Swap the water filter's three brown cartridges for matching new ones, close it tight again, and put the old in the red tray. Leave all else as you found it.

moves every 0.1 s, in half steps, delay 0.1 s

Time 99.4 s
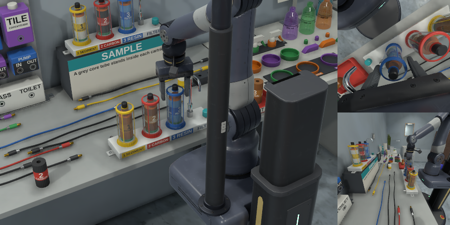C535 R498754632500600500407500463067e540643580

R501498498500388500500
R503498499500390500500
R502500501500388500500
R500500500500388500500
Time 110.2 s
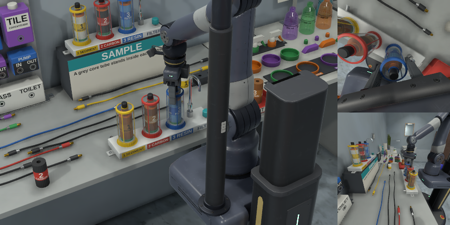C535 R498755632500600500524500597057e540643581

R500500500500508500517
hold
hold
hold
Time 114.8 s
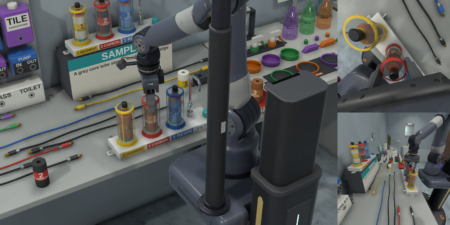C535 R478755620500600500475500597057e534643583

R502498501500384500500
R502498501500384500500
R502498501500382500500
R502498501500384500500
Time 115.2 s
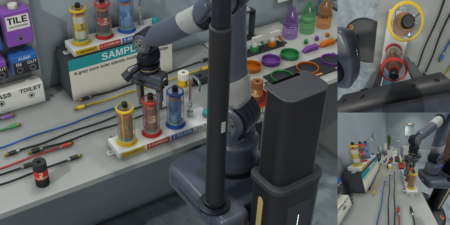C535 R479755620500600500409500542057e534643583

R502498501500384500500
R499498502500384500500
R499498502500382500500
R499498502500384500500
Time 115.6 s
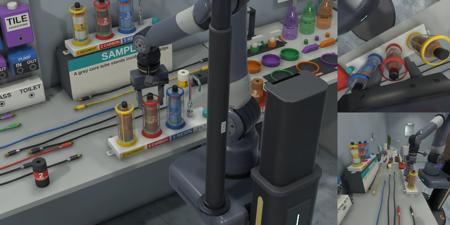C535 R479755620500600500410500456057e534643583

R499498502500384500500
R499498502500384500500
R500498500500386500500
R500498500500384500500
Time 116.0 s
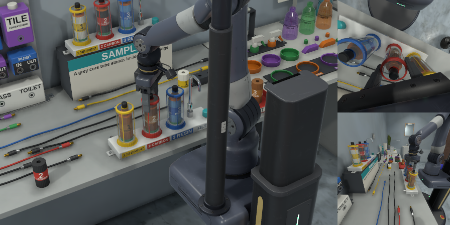C535 R479755620500600500477500403057e534643583

R500498500500382500500
R500498500500382500500
R500498500500384500500
R500498500500384500500
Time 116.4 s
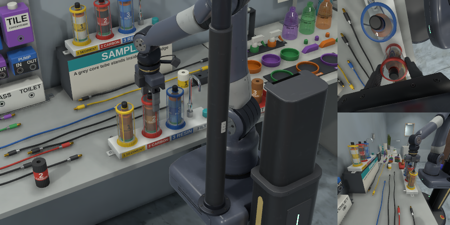C535 R479755621500600500561500420057e535643583

R500498500500384500500
R500498500500384500500
R500498500500384500500
R501498498500386500500
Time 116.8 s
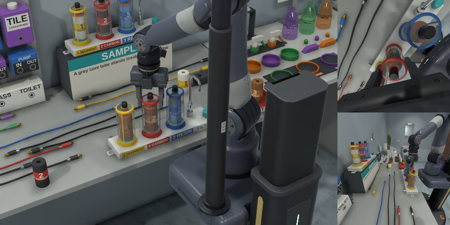C535 R479754621500600499600500495057e534643583

R501498498500404500500
R501498498500426500510
R501498498500458500500
hold
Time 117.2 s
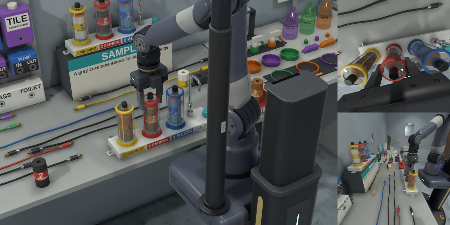C535 R479754621500600499578500563058e534643583

R502500501
R502500501500506500500
R502500501500530500500
R502500501500560500500
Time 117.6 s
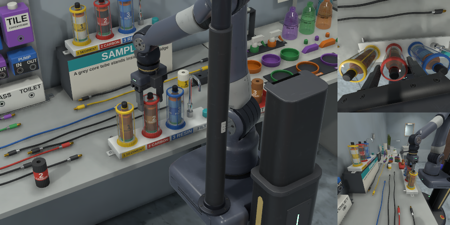C535 R478754620500600499575500567067e534643583

R502500501500588500500
R501500498500608500500
R501500498500616500500
R502498501500616500500
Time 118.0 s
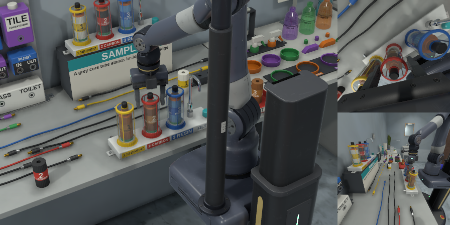C535 R478754620500600499599500511067e534643583

R502498501500616500500
R502500501500618500500
R500500500500616500500
R500500500500616500500
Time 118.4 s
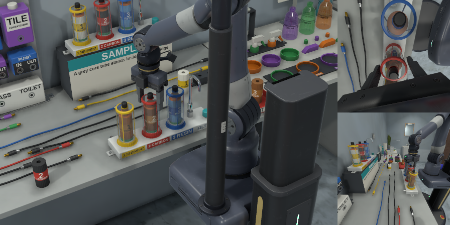C535 R479754620500600500571500429067e535643583

R502500501500616500500
R502500501500618500500
R502498501500618500500
R500498500500616500500
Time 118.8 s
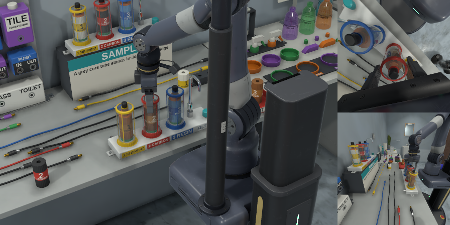C535 R479754620500600500490500401067e534643583

R501500498500616500500
R503500499500618500500
R502500501502618501500
R502498501502618501500
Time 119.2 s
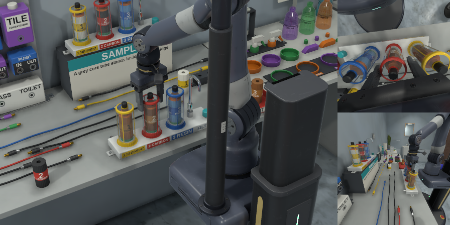C535 R479754620500600500416500445067e534643583

R502498501499616502500
R500500500499614502500
R500500500500598500500
R502500501500574500460
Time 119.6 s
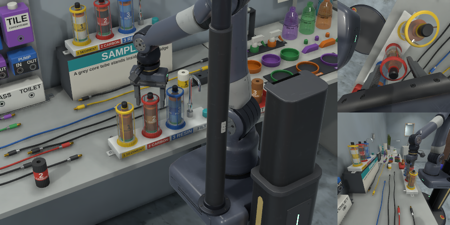C535 R478754620500600500405500530067e534643583

R503500499500540500460
R503500499500514500460
R500498500500502500490
R500498500500498500490
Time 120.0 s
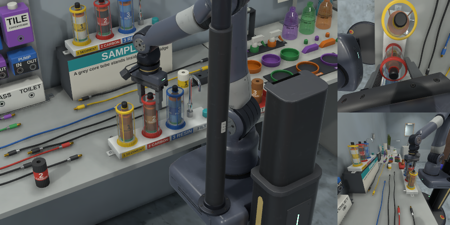C535 R479754620500600500421500562056e534643583

R500498500500498500490
hold
hold
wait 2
R500498500500470500500
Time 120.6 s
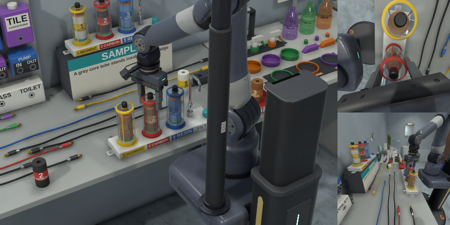C535 R479754620500600500421500561056e534643583

R500498500500438500500
R500498500500412500500
R500498500500392500500
R500498500500382500500
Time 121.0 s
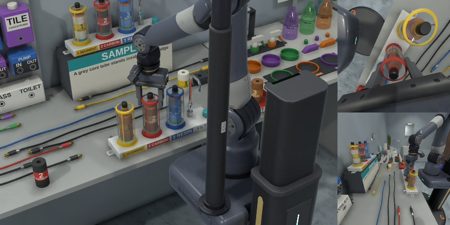C535 R479754620500600500401500515056e534643583

R500498500500380500500
R500498500500380500500
R500498500500384500500
R500498500500384500500
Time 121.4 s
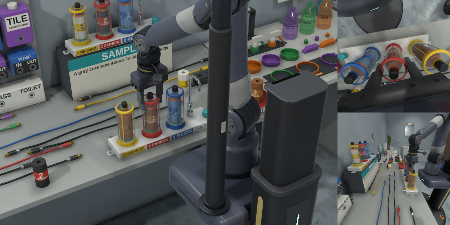C535 R479754620500600500427500432056e535643583

R500498500500382500500
R500498500500384500500
R500498500500384500500
R500498500500382500500
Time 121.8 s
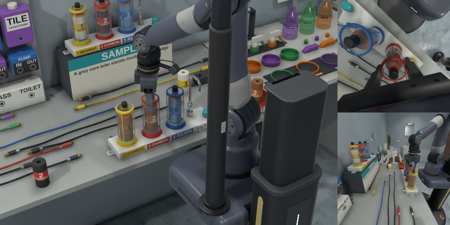C535 R479754620500600500507500400056e535643583

R500498500500382500500
R500498500500382500500
R500498500500384500500
R500498500500382500500
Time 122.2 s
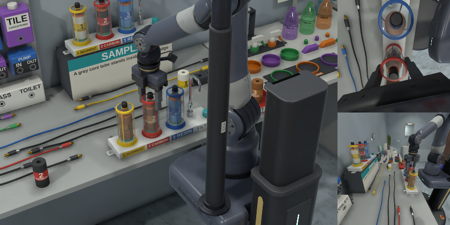C535 R479754620500600500582500443056e535643583

R500498500500382500500
R500498500500382500500
R500498500500386500500
R500498500500404500500
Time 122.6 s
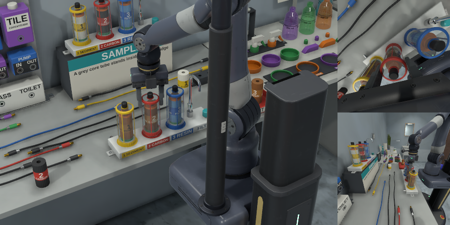C535 R479754620500600499596500528056e535643583

R500498500500424500511
R500498500502458501500
R502500501500486500500
R503500499
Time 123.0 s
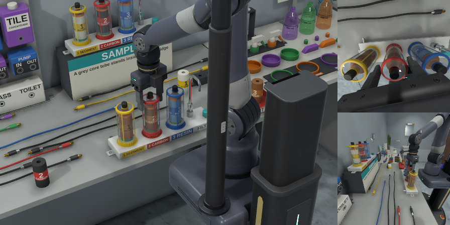C535 R478754620500600500574500568067e535643583

R502500501500506500500
R502500501500530500500
R503500499500560500500
R501498498500588500500
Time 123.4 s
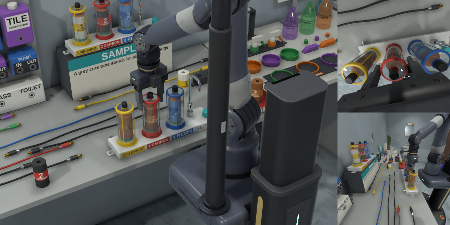C535 R478754620500600499583500556067e535643583

R500498500500608500500
R502500501500614500500
R502500501500616500500
R502500501500618500500
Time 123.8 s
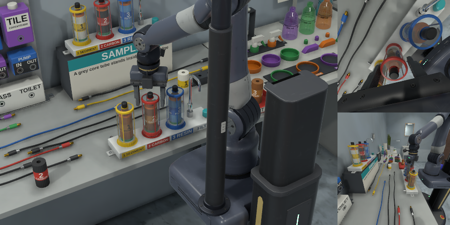C535 R479754620500600500598500478067e535643583

R502500501500618500500
R502500501500618500500
R500498500500618500500
R500498500500616500500
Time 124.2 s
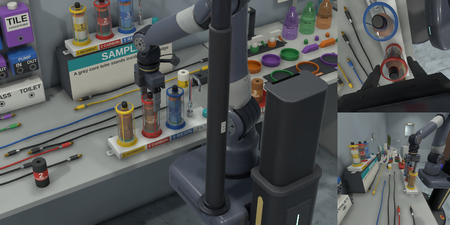C535 R479754621500600500544500410067e535643583

R503500499500616500500
R503500499500618500500
R500500500500618500500
R500498500500616500500
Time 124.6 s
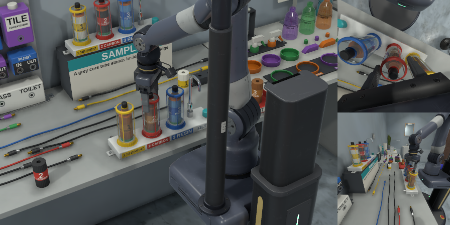C535 R479754620500600500458500409067e535643583

R502498501500616500500
R502500501502616501500
R502500501502618501500
R503500499499618502500
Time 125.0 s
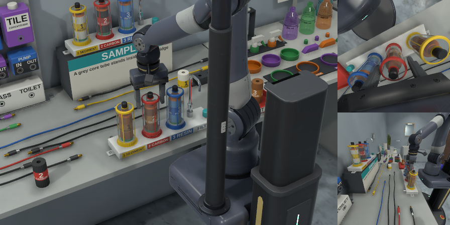C535 R478754620500600501403501476067e535643583

R500500500499614502500
R500500500500598500500
R502498501500574500460
R503498499500542500460
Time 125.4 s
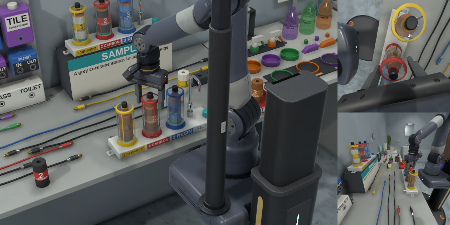C535 R478754620500600500414500552067e535643583

R502500501500514500460
R500500500500500500460
R500500500500494500490
R500500500500470500490
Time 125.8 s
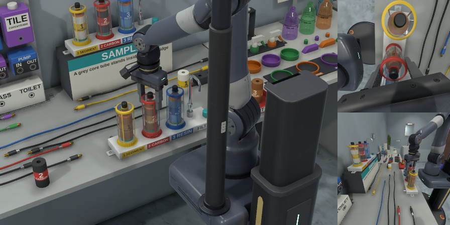C535 R479754620500600500421500561057e535643583

R500500500500440500490
R500500500500410500500
R500500500500392500500
R500500500500386500500
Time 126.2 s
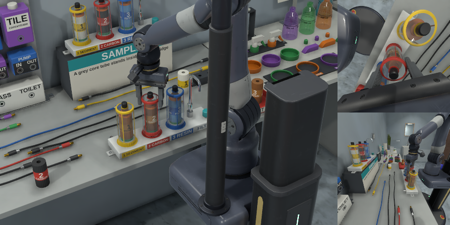C535 R479754620500600500401500513057e535643583

R500500500500382500500
R500500500500382500500
R500500500500384500500
R500500500500382500500
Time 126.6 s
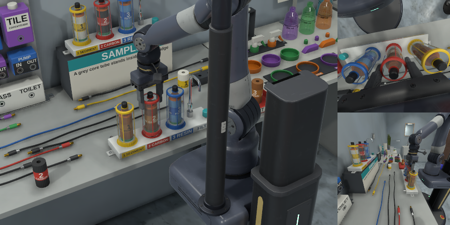C535 R479754620500600500427500432057e535643583

R500500500500382500500
R500500500500384500500
R500500500500382500500
R500500500500382500500
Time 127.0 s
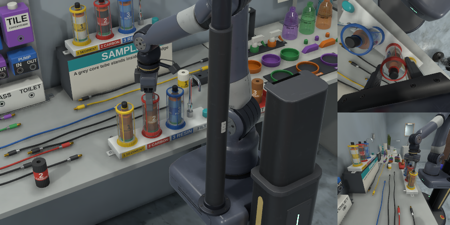C535 R479753620500600500507500400057e535643582

R500500500500384500500
R500500500500384500500
R500500500500382500500
R500500500500382500500
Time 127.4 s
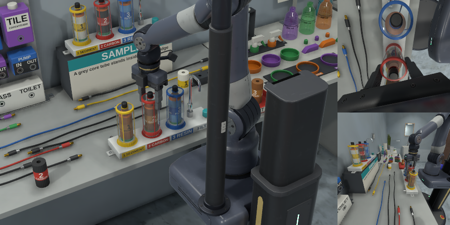C535 R479753620500600500582500443057e535643583

R500500500500382500500
R500500500500384500500
R500500500500386500500
R500500500500402500500
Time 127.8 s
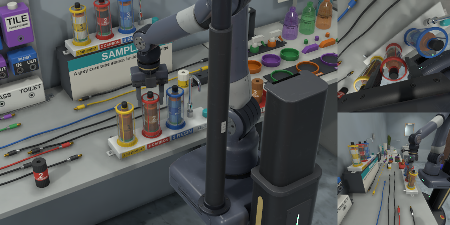C535 R479753620500600499596500527057e535643583

R500500500500424500500
R500500500500458500500
R500500500500486500500
hold
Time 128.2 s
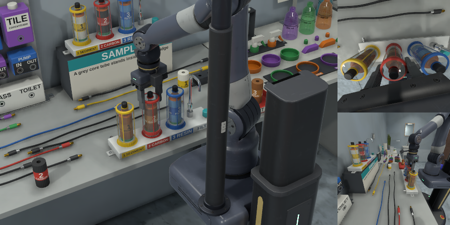C535 R479753620500600499574500568057e535643583

hold
R500500500500500500510
hold
hold
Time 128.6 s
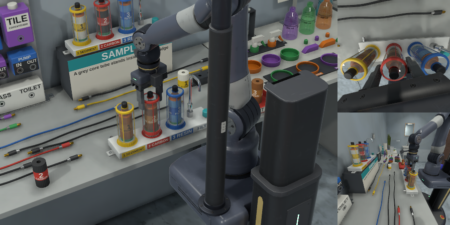C535 R478753620500600499573500568066e535643583

hold
R502500501502506501500
R502500501502532501500
R503498499500560500500
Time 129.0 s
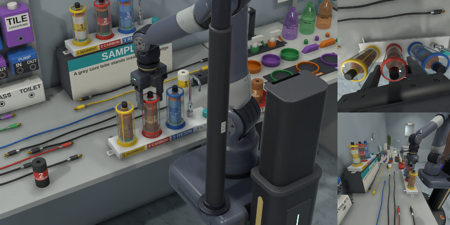C535 R478753620500600500577500564067e535643583

R503498499500586500500
R500500500500608500500
R500500500500616500500
R502500501500618500500
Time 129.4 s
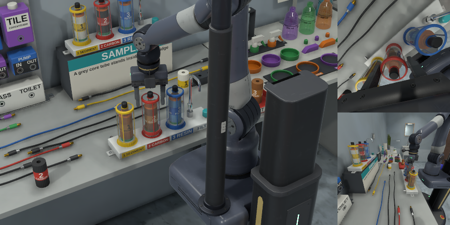C535 R478753620500600500600500500067e535643582

R502500501499616502500
R502500501499616502500
R502498501500618500500
R501498498500616500500
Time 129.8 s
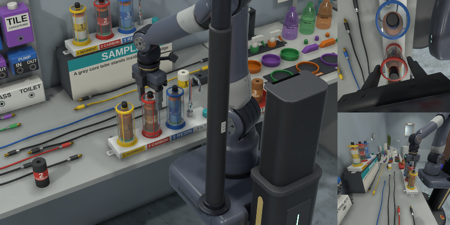C535 R479753621500600500563500422067e535643582

R501500498500618500500
R502500501500618500500
R502500501500618500500
R502500501500618500500
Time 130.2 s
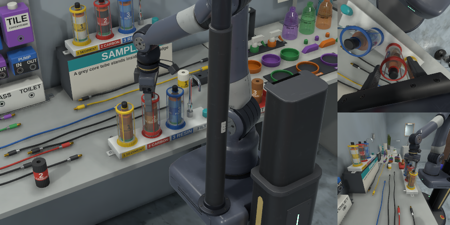C535 R479753620500600500479500402067e535643582

R500500500500616500500
R500500500499616502500
R502498501499616502500
R502498501500616500500
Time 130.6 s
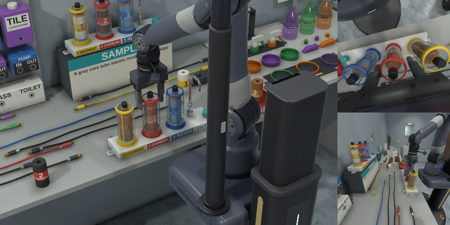C535 R478753620500600500411500454067e535643583

R502500501500618500500
R501500498500614500500
R501500498500598500500
R502498501502576501460
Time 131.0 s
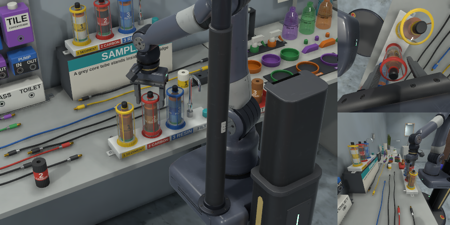C535 R478753620500600500408501538067e535643583

R502498501502542501460
R502500501500514500460
R500500500500502500490
R500500500500494500490
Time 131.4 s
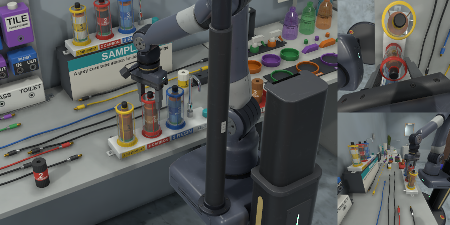C535 R479753620500600500421500562056e535643582

R500500500500468500490
R500500500500440500500
R500498500500412500500
R500498500500392500500
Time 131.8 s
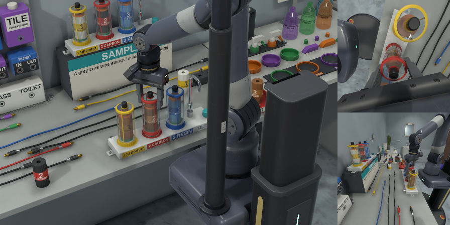C535 R479753620500600500406500534056e535643582

R500498500500386500500
R500496500500382500500
R500496500500382500500
R500496500501384498500
